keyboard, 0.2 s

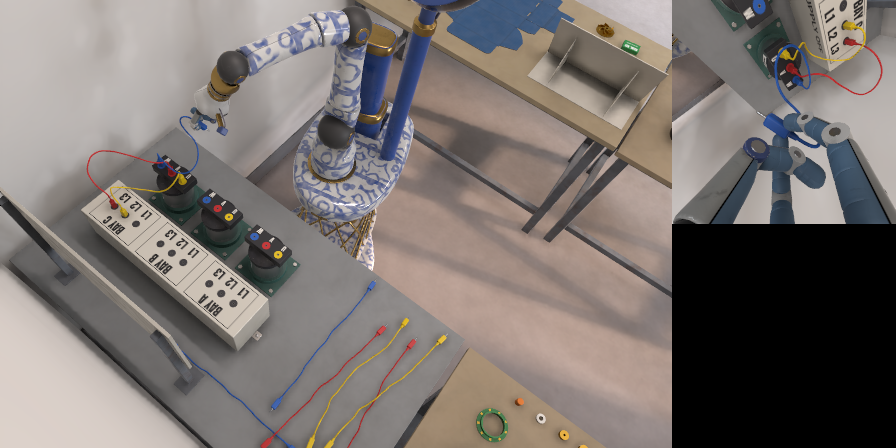R -274 1111 906, -44 90 7, -89 -44 13, 20, tips 0 28 102, 12 1 146, -13 3 145. Base. Camera 1488, 7 87 48, 100 -8 0

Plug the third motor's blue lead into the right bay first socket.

> a23 r39 s6 i1 e3 j7 x15
